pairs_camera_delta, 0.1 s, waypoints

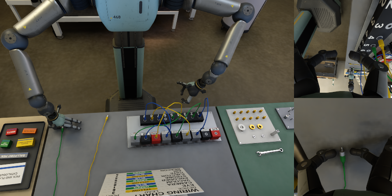R -518 185 1111, 0 56 83, 99 -10 7, 28, tips 0 -23 128, 23 100 131, 0 22 131, -23 102 129. L 221 -4 1154, -52 46 72, 2 85 -53, 24, tips 0 22 129, 23 -103 129, 0 -20 130, -23 -102 129. Base. Camera 1049, 5 -56 -83

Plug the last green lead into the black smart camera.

R: position x=+1 y=+0 z=+1 rotation rx=-0.3 ry=+0.2 rz=+0.4 grip=-10 thumb thumb_x=+0 thumb_y=+4 thumb_z=+1 index index_x=+0 index_y=+2 index_z=-2 middle middle_x=+0 middle_y=-5 middle_z=+0 ring ring_x=+0 ring_y=+0 ring_z=+0 | L: position x=-1 y=+0 z=+0 rotation rx=+0.0 ry=+0.3 rz=+0.2 grip=+1 thumb thumb_x=+0 thumb_y=+0 thumb_z=+0 index index_x=+0 index_y=+1 index_z=+1 middle middle_x=+0 middle_y=-1 middle_z=+0 ring ring_x=+0 ring_y=+0 ring_z=+0 | base forward=+0 left=+0 turn_left=+0.0
